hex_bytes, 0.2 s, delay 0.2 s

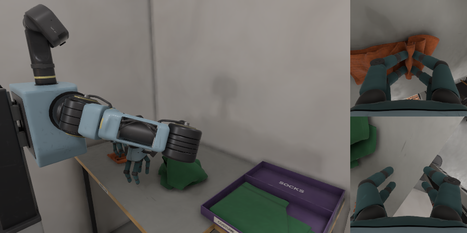R -164 458 738, 0 100 0, -36 0 -93, 59, tips 19 -38 131, 19 37 131, -19 37 131, -19 -37 131. L -334 546 1102, 21 95 -25, 62 -32 -72, 5, tips 18 13 128, 19 -8 127, -19 -10 128, -19 10 128. Base. Camera 574, -1 27 96, 100 3 0

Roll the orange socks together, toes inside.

8008008008008008007838008008008008008008008008008008008007FF7FD8097B6804801FFF8007EF7FC8008168038008147FE8007F17F8800800800
